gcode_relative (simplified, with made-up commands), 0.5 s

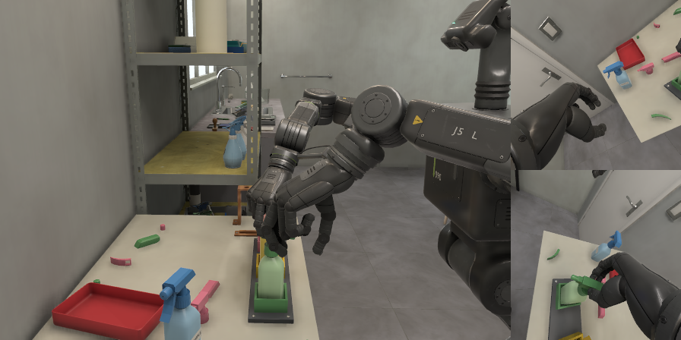R 466 57 192, 1 0 -100, 52 85 1, 14, tips 15 32 124, 23 60 124, 6 63 125, -10 41 57, -22 41 52. L 430 337 291, 0 0 -100, -100 0 0, 37, tips 14 -21 124, 23 -72 125, 7 -73 126, -10 -40 66, -21 -39 60. Base. Camera 484 918 564, 2 -96 -26, -100 -2 0

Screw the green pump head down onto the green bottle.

T1 G91 G1 X0.8 Y-0.5 Z0.8 A0.1 B0.0 C-19.6 S0.2
T1 M100 (ring) -0.6 1.9 -2.0
T1 M100 (little) -0.5 1.3 -2.4
